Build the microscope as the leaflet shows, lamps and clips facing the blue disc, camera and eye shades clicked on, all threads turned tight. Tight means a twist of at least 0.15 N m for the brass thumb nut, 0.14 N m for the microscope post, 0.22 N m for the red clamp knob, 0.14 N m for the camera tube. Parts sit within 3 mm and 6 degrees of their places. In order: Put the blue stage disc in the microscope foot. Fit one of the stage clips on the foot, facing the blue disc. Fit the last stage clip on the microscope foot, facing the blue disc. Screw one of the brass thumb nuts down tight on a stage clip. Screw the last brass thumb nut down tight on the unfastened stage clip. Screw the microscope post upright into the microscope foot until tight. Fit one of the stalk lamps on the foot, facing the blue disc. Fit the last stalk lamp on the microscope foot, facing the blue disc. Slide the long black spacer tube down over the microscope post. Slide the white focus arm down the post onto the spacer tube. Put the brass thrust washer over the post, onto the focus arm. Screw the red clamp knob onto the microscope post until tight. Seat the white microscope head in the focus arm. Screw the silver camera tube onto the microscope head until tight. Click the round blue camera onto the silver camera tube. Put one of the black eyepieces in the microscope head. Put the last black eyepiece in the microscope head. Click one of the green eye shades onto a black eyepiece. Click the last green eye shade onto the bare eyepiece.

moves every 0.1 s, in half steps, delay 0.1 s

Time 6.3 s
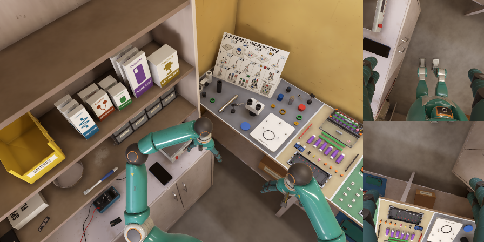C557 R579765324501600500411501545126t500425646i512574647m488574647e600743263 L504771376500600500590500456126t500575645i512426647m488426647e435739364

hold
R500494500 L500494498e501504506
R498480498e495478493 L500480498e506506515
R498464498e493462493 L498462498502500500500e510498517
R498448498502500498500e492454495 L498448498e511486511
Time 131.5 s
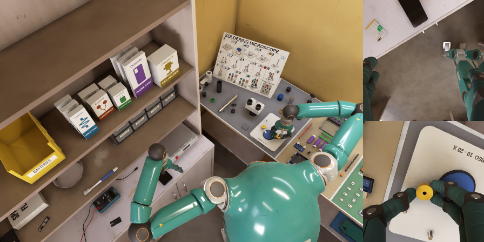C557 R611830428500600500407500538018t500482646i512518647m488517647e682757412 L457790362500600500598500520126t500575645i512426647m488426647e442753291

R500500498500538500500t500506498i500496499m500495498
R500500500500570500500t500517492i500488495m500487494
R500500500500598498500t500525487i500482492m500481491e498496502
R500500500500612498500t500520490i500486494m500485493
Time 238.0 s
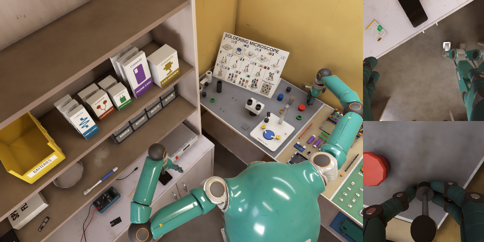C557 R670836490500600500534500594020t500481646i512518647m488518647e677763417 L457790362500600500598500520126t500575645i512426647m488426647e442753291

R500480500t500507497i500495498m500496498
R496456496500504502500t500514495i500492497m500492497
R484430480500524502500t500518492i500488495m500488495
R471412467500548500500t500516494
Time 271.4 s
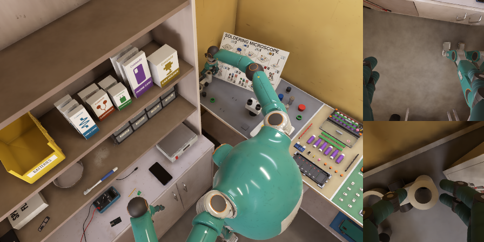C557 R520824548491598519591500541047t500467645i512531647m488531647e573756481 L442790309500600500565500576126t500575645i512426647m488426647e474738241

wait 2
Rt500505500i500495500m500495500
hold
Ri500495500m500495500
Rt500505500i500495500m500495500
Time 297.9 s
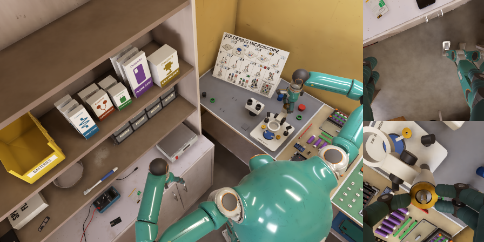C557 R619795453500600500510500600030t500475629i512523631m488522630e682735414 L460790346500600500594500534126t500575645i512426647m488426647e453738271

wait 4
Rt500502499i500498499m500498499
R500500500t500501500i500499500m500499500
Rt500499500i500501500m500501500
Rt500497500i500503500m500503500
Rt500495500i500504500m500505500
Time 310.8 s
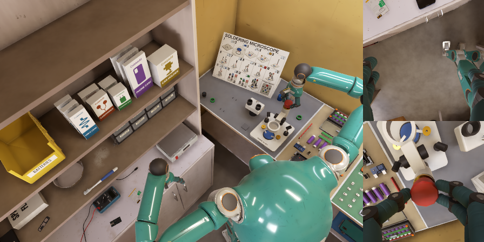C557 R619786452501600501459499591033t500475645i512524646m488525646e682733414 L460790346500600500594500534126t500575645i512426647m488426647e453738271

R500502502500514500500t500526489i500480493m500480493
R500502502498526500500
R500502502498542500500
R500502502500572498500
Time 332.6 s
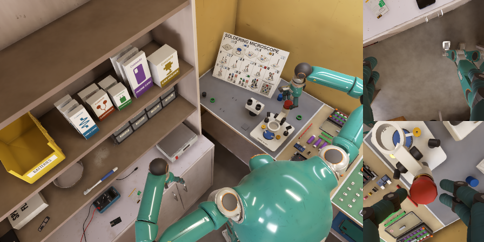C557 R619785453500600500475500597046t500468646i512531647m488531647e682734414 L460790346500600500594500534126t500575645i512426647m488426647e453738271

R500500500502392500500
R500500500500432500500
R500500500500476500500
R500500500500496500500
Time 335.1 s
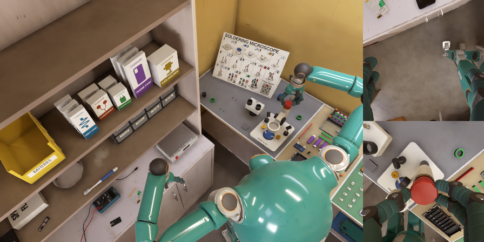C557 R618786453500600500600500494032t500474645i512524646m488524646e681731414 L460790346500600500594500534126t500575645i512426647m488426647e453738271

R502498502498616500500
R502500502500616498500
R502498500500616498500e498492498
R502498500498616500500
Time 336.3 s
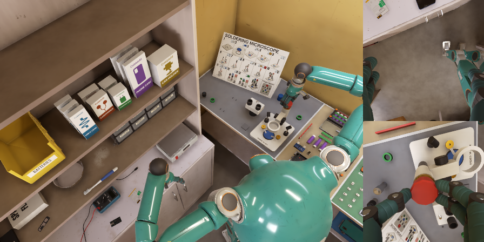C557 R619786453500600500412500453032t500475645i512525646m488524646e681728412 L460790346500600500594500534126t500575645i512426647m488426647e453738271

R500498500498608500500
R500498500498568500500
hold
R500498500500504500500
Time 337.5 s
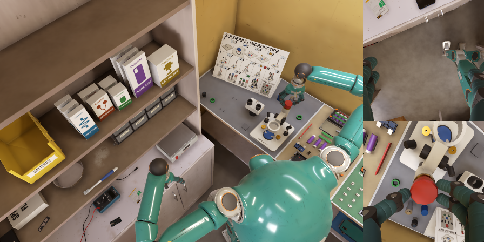C557 R619786453500600500401500516037t500472645i512527647m488526647e681727412 L460790346500600500594500534126t500575645i512426647m488426647e453738271

R500500500500430500500t500496500i500504500m500505500e498496500
R500500500502400500500m500503500
R500498500502386500500
R500502500500386500500
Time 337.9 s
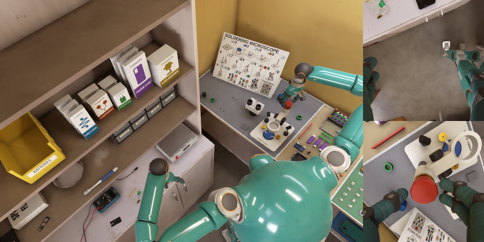C557 R619786453500600500409500459045t500468645i512531647m488531647e681727412 L460790346500600500594500534126t500575645i512426647m488426647e453738271

R500500502502386500500
R500500502502384502500
R500498500500386502500e498500502
R500498500502384500500
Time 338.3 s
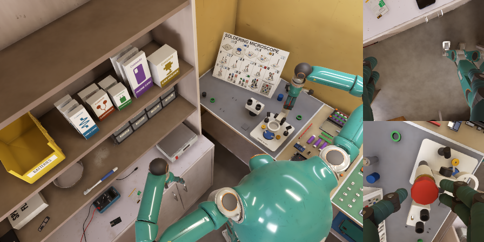C557 R619786453500600500471500404046t500468645i512531647m488531647e681729413 L460790346500600500594500534126t500575645i512426647m488426647e453738271

R498498500502382500500
R500500498502384500500
R500500500502384502500
R500500500502384500500e500500500
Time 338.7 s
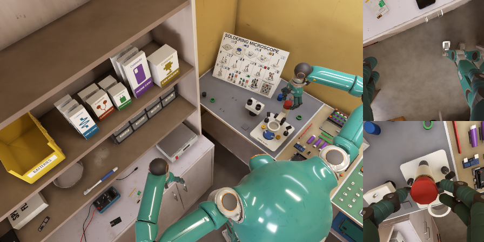C557 R619786453500600500555500416046t500468645i512531647m488531647e681730413 L460790346500600500594500534126t500575645i512426647m488426647e453738271

R500500500502384500500
R498500498500384500500
R500502498500386500500
R500500500502386502500
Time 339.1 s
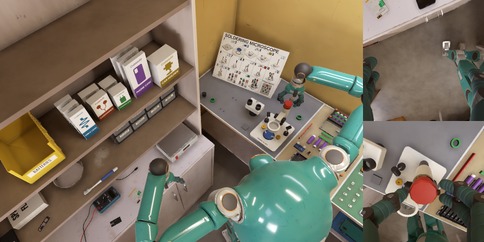C557 R618786453500600500599500487046t500468645i512531647m488531647e681731413 L460790346500600500594500534126t500575645i512426647m488426647e453738271

R500498500502384502500e502500498
R500500500502384500500
R500500500502384500500
R500502498500382500500
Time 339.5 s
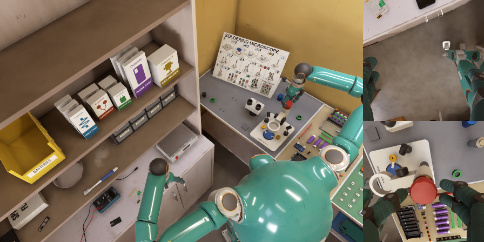C557 R618786453500600500574500567046t500468645i512531647m488531647e681732414 L460790346500600500594500534126t500575645i512426647m488426647e453738271

R500500500500386500500e500504502
R500500500502384502500
R500498500502384502500
R502498500502384500500e502500498
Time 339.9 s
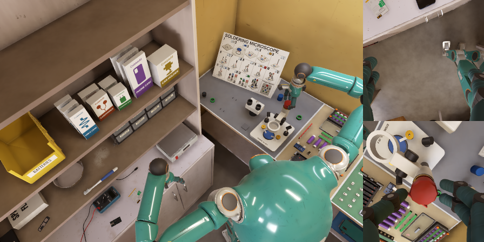C557 R619786453500600500497500600046t500468645i512531647m488531647e682733414 L460790346500600500594500534126t500575645i512426647m488426647e453738271

R502500500502384500500
R500500500500392502500
R500502500500432500500
R500500500500476500500
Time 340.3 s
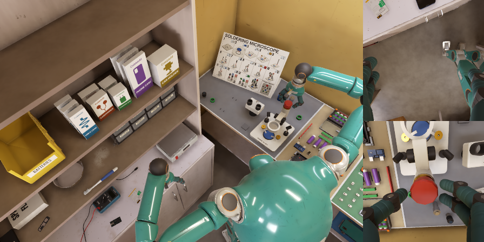C557 R619786453500600500426500568046t500468645i512531647m488531647e682734414 L460790346500600500594500534126t500575645i512426647m488426647e453738271

hold
R500500500
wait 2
R500502500
hold
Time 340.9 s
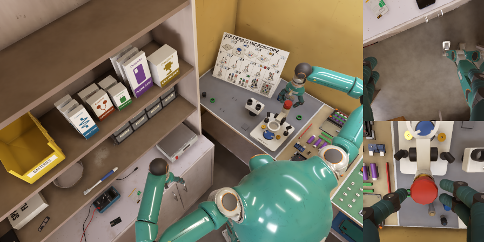C557 R619786453500600500423500564046t500468645i512531647m488531647e682735414 L460790346500600500594500534126t500575645i512426647m488426647e453738271

hold
hold
R500500500500502500500t500505500i500494500m500495500
R500500500500504500500
R500500500500508500500t500505500i500494500m500495500
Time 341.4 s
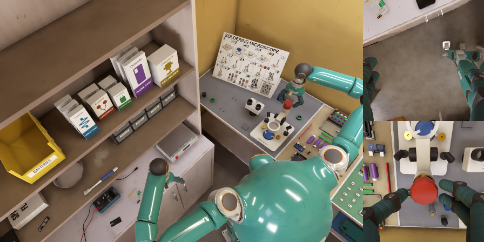C557 R619786453500600500424500565041t500470645i512529647m488529647e682735414 L460790346500600500594500534126t500575645i512426647m488426647e453738271

R500500500500514500500t500505500i500494500m500495500
R500500500500524500500t500499500i500499500m500498500
R500500500500536498500t500510498i500492498m500492498
R500502500500562498500t500520493i500484495m500485495
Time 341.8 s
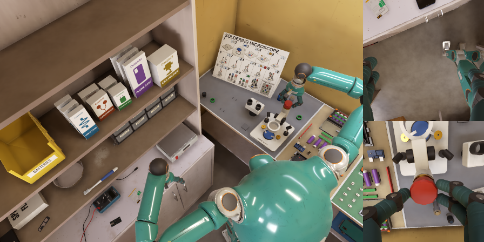C557 R619786453500600500434500575037t500472646i512526647m488526647e682735414 L460790346500600500594500534126t500575645i512426647m488426647e453738271

R500502500500586500500t500528489i500478492m500479493
R500500500500596500500e500490496
R500500500498600500500t500527489i500478492m500480493
R498500502498598500500
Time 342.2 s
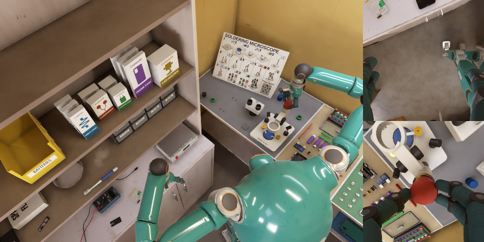C557 R619786453500600500491500600033t500474645i512524647m488524646e682734414 L460790346500600500594500534126t500575645i512426647m488426647e453738271

R500500502500600500500
R500500502500600500500
R500500502498592500500
R500500502498558500500
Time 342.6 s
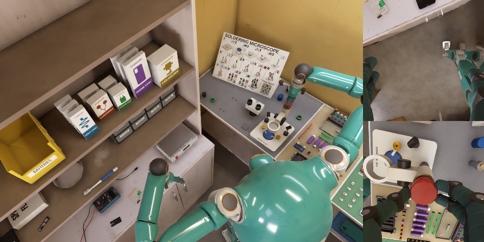C557 R619786453500600500560500580033t500474645i512524646m488524646e682733414 L460790346500600500594500534126t500575645i512426647m488426647e453738271

R500498502500522500500e498494500
hold
hold
Rt500521492i500484495m500485495
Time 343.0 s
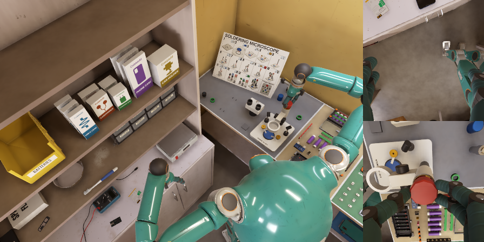C557 R619786453500600500573500568033t500474645i512524646m488524646e681733414 L460790346500600500594500534126t500575645i512426647m488426647e453738271

R500500502500500500500t500507498i500494499m500495499
Rt500499500i500501500m500501500
Rt500498500i500502500m500502500
Rt500498500i500503500m500503500
R500500500t500497500i500504500m500504500
Rt500496500i500505500m500505500
hold
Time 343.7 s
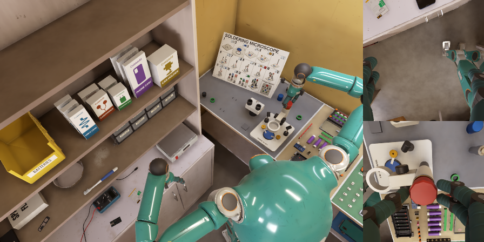C557 R618786453500600500573500568040t500470645i512527647m488527646e681733414 L460790346500600500594500534126t500575645i512426647m488426647e453738271

Rt500499500
hold
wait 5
R500510500500496500500
R500520500500490500500
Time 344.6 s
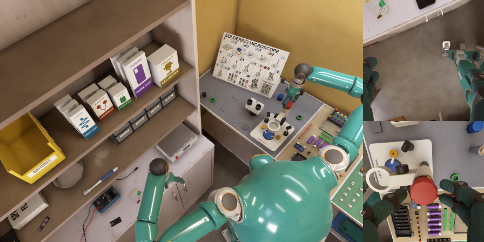C557 R619786453500600500573500568046t500468645i512531647m488531646e681733414 L460790346500600500594500534126t500575645i512426647m488426647e453738271

R500528500500486500500
R498532502500484500500
R498534500500482500500
R500534500502482500500
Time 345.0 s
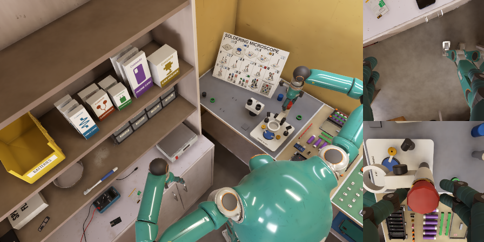C557 R618792453500600500566500575046t500468645i512531647m488531646e682734414 L460790346500600500594500534126t500575645i512426647m488426647e453738271

R500530500502486500500
R500524500500488500500
hold
R500504500
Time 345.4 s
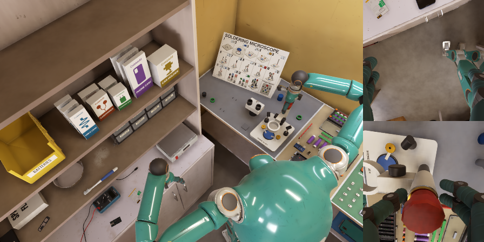C557 R618798453500600501557499582046t500468645i512531647m488531646e682737415 L460790346500600500594500534126t500575645i512426647m488426647e453738271

hold
hold
Rt500504500i500496500m500496500
Rt500505500i500495500m500495500
Rt500505500i500495500
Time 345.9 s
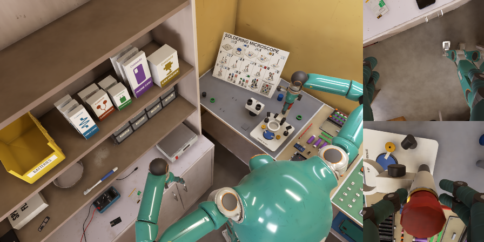C557 R618799453500600500557499582043t500469645i512530647m488529646e682737415 L460790346500600500594500534126t500575645i512426647m488426647e453738271

Rt500505500i500495500m500495500
Rt500499500i500495500m500495500
Rt500499500i500495500m500495500
Ri500495500m500499500
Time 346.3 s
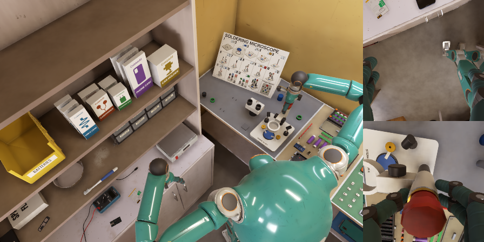C557 R618799453500600500557499582035t500472646i512524647m488524647e682737415 L460790346500600500594500534126t500575645i512426647m488426647e453738271

Rt500503499i500498499m500499499
Rt500509498i500496498m500495499
Rt500514496i500492497m500491497
Rt500514496i500490497m500490497
Rt500508498i500493498m500494498
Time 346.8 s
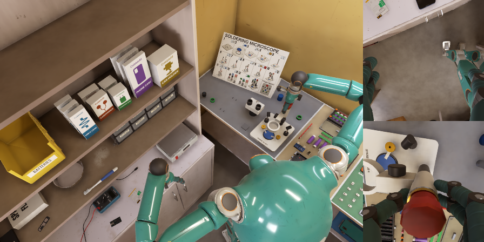C557 R618799453500600500557500582032t500474645i512522646m488523646e682737415 L460790346500600500594500534126t500575645i512426647m488426647e453738271

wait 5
R500500500500502500500
hold
R500500500500502500500
hold
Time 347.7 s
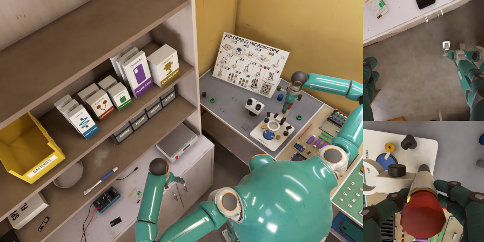C557 R618799453500600500557499582032t500473645i512522646m488523646e682737415 L460790346500600500594500534126t500575645i512426647m488426647e453738271

R500500500500502500500
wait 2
Rt500504499i500497499m500497499
Rt500499500i500499500m500499500
Rt500498500i500501500m500501500
Rt500497500i500503500m500503500
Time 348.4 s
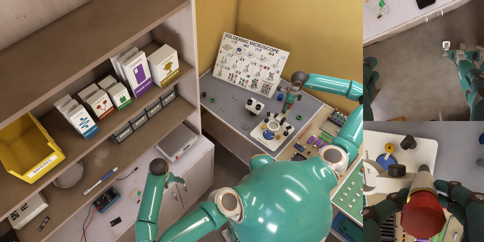C557 R618799453500600500558500581033t500473645i512523646m488523646e682737415 L460790346500600500594500534126t500575645i512426647m488426647e453738271

Rt500497500i500504500m500504500
Rt500496500i500507500m500506500
Rt500498500m500505500
Rm500504500
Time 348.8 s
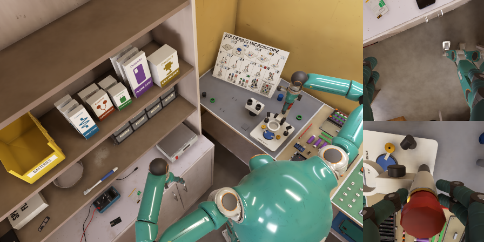C557 R618799453500600500558500581041t500469645i512527646m488527646e682737415 L460790346500600500594500534126t500575645i512426647m488426647e453738271

Ri500502500
hold
hold
R500498500
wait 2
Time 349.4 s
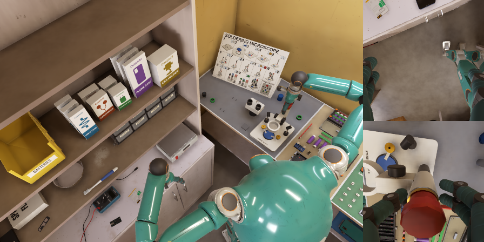C557 R618799453500600500558500581046t500468645i512531647m488531646e682737415 L460790346500600500594500534126t500575645i512426647m488426647e453738271

R500498500500490502500
R500492500500472502500
R500486500500452500500e500494498
R500482500500438500500e498488498
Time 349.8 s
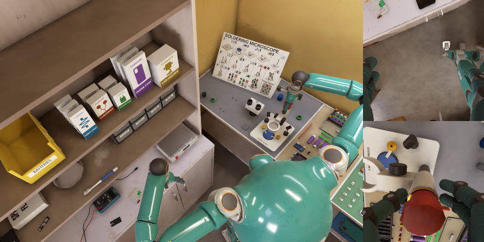C557 R618798453499600500550500587046t500468645i512531647m488531646e682737415 L460790346500600500594500534126t500575645i512426647m488426647e453738271

R500480500500430500500
R500480500502426500500
R500478500502424502500
R500478498500428500500
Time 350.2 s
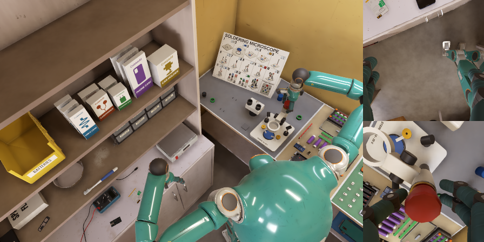C557 R618794453500600500502500600046t500468645i512531647m488531646e682735414 L460790346500600500594500534126t500575645i512426647m488426647e453738271

R500480500500434500500
R500484500502444500500
R502490500500462500500
R500494500500482500500
